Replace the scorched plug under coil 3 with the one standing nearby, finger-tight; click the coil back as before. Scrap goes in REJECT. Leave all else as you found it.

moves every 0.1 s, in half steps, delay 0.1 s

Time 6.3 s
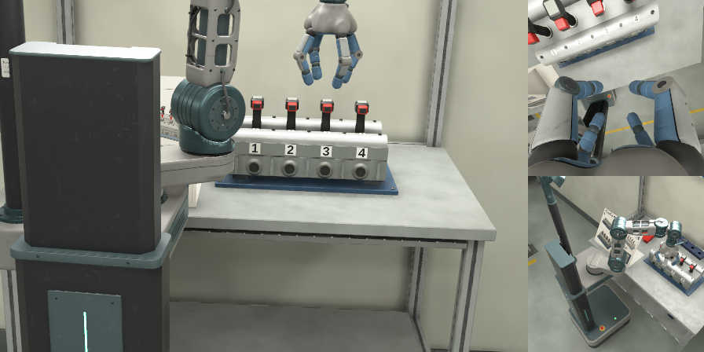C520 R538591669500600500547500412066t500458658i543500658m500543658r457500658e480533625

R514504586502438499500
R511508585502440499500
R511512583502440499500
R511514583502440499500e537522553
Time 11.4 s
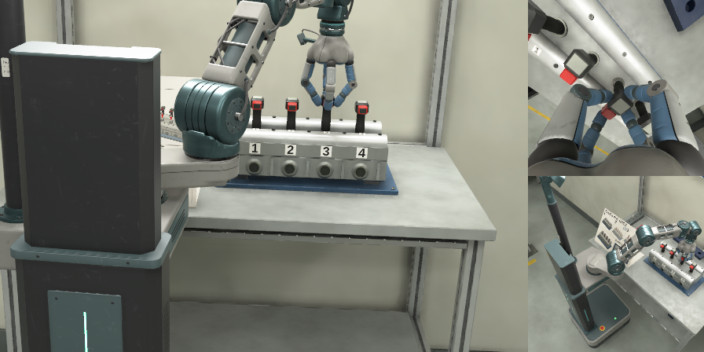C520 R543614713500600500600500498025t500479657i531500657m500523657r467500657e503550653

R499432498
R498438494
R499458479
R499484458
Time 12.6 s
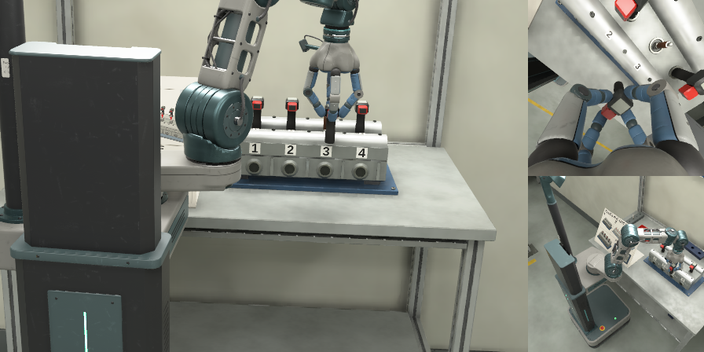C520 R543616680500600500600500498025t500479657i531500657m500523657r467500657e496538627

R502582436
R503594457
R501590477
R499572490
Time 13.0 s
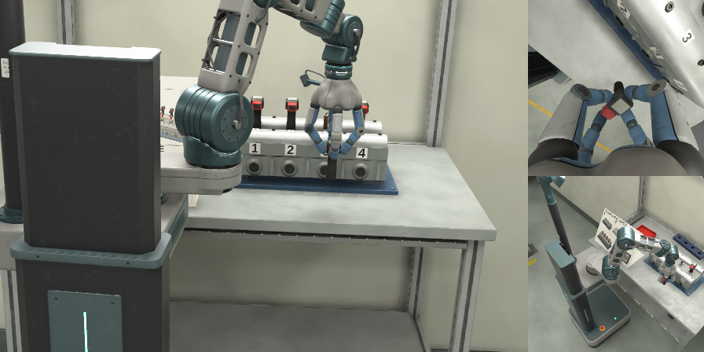C520 R544634666500600500600500498025t500479657i531500657m500523657r467500657e497538621

R499548498
R500530500
R500516500
hold
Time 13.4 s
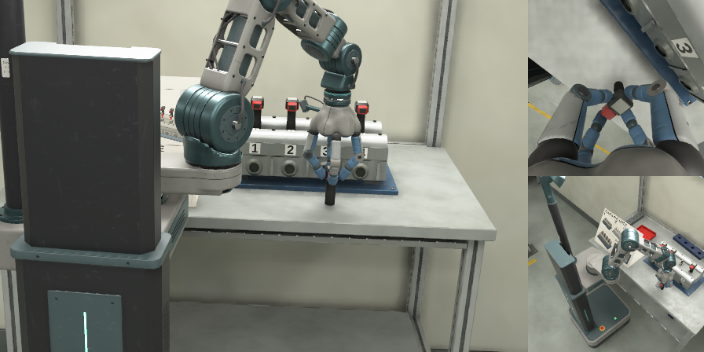C520 R544646665500600500600500498025t500479657i531500657m500523657r467500657e501540624

hold
R500500500t500523487i465499481m500466478r536499481
Rt500508496i487500495m500487494r513500495
Rt500499500i501500500m500501500r499500500
Rt500497500i503500500m500503500r497500500
Rt500496500i505500500m500505500r495500500
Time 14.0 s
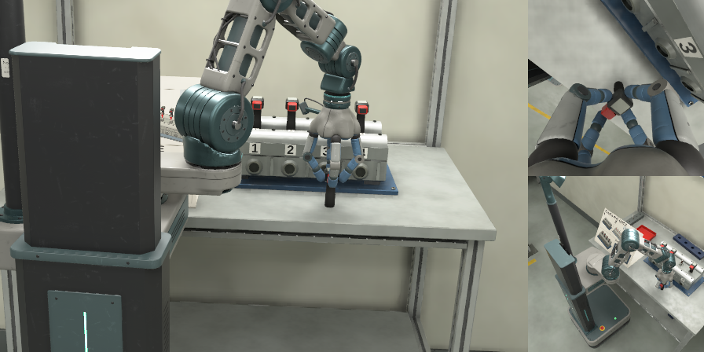C520 R544647665500600500600500498028t500477657i533500657m500525657r465500657e501540624

Rt500479500i516500500m500519500r484500500
hold
Rt500486500i508500500m500513500r493500500
Rt500497500i498500500m500504500r503500500
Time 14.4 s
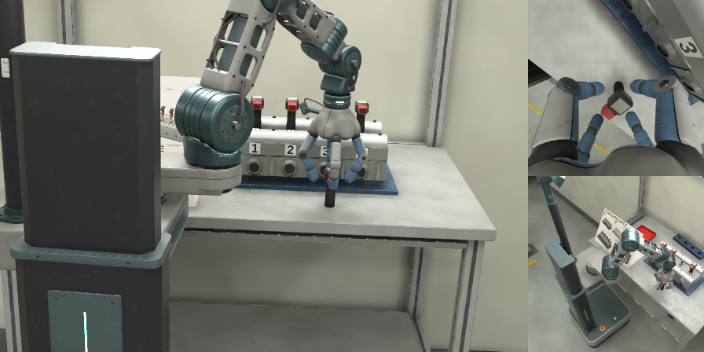C520 R544647665500600500600500498063t500458657i547500657m500541657r451500657e501540624

Ri495500500r507500500
hold
hold
hold
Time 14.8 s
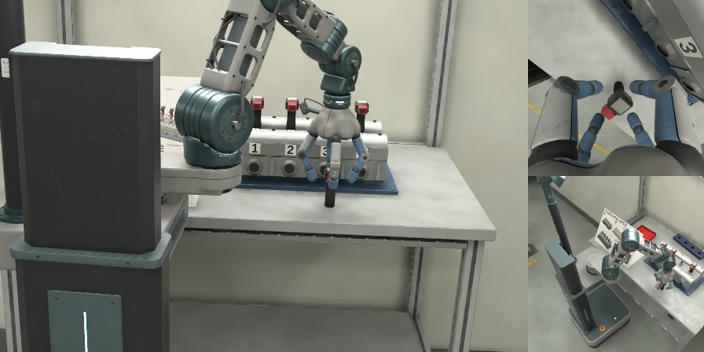C520 R544647665500600500600500498066t500457657i543500657m500543657r457500657e501540624

hold
R500488500e499500490
R500476500
R499464498
R500458500
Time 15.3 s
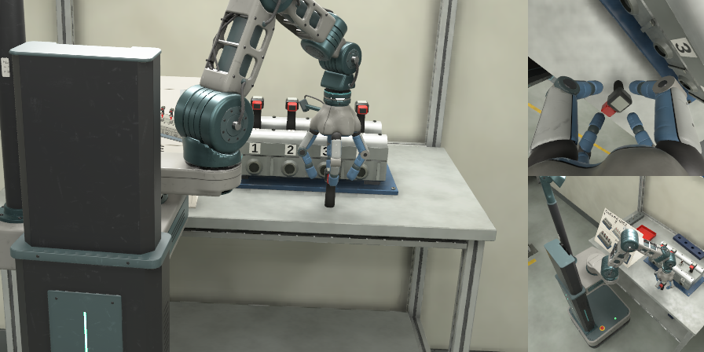C520 R544644665500600500600500498066t500457657i543500657m500543657r457500657e501540622

R500464500
R500474500
hold
R501496502
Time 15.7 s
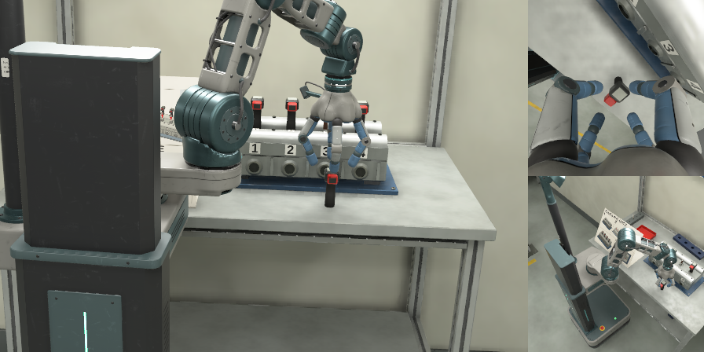C520 R544637665500600500600500498066t500457657i543500657m500543657r457500657e498538620

hold
hold
R500486506500514500500t500506500i495500500m500494500r506500500
R499470515500530500500t500512500i489500500m500488500r512500500
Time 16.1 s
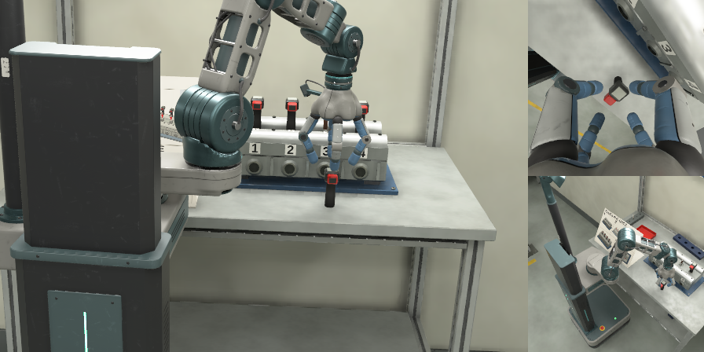C520 R544636665500600500600500497066t500458657i543500657m500542657r457500657e498538620

R499460536500548500500t500512500i489500500m500488500r512500500
R501456554500562500500t500512500i489500500m500488500r512500500
R500458570498572501500t500511500i489500500m500488500r512500500
R499460578498578501500t500505500i490500500m500495500r505500500
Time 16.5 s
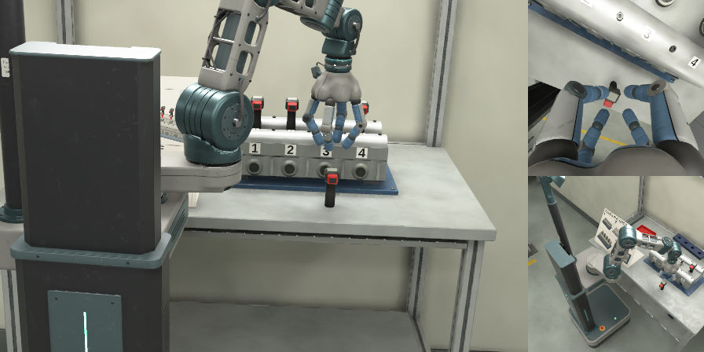C520 R544627674500600500591500459037t500472658i530500657m500529658r471500657e497537624

R501464584500580500500t500504500i496500500m500495500r505500500e508512556
R501466586502580499500t500502500i496500500m500497500r503500500
R501470586500582500500t500505498i495500497m500492497r507500497
R500472589500582500500t500501500i498500500m500498500r502500500
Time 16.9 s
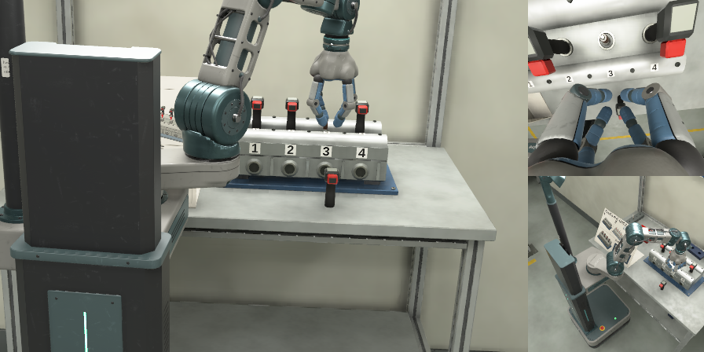C520 R543619692500600500552500415025t500478658i523500657m500522658r478500657e498540636

R499476587500576500500
R501480578499570498500
R501490565499562498500i500500501
R498500551502552499500
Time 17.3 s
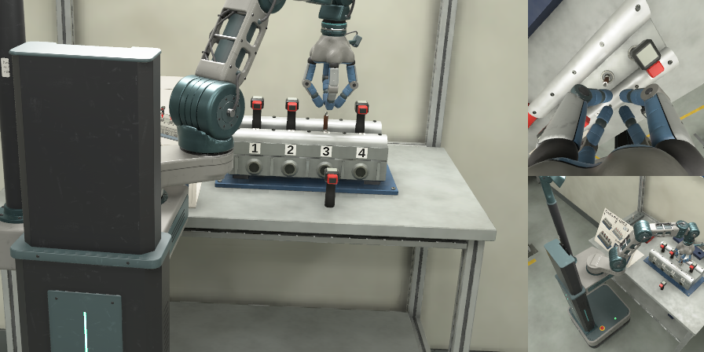C520 R543614709500600499499499400023t500479658i522500657m500521657r479500657e499544652

R499512530502540499500
R501524515500530500500
R500538506500524500500e506508504
R501544502501520497500e506506498
